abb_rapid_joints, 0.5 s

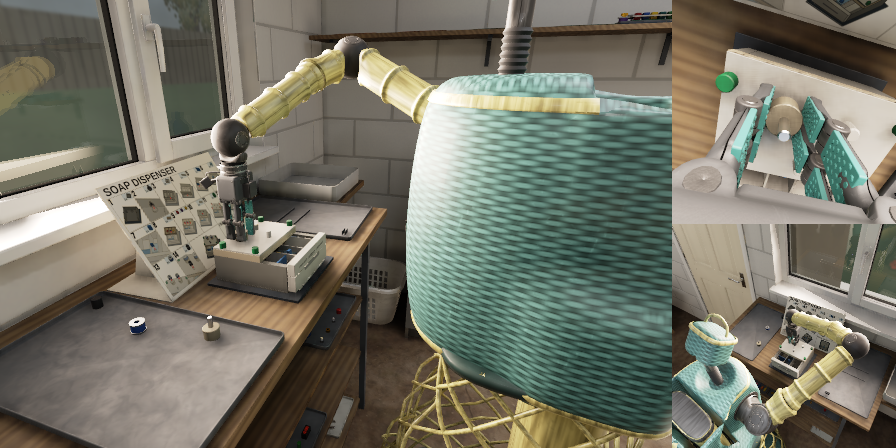R joints 117 23 63 113 -72 -67 73, 625 33 1023, 0 -1 -100, 11 -99 1, 30. Torso joints 672. Base. Camera 13 737 1397, 41 -83 -37, -90 -44 -1
MoveAbsJ [117.5,23.4,62.7,113.3,-71.5,-67.4,73.5], vmax, fine, tool0;
g_MoveTo 30.1;
Set_torso [672.4];
Set_base [0.0,0.0,0.0];

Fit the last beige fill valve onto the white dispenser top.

MoveAbsJ [117.5,23.6,63.0,113.2,-71.4,-67.7,73.3], vmax, fine, tool0;
g_MoveTo 44.3;
